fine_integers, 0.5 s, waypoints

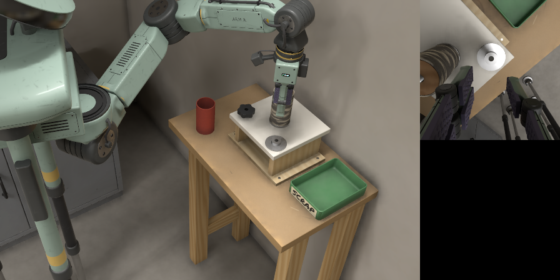R 705 -18 1027, 0 0 -100, -44 -90 0, 38. Base. Camera 253 -955 1897, 20 69 -70, 97 -26 2
70483,-1825,102748,30570,-7105,-2,3837,0,0,0

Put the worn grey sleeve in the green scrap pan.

73988,5143,104861,30581,-7120,-42,7237,-1,-1,0
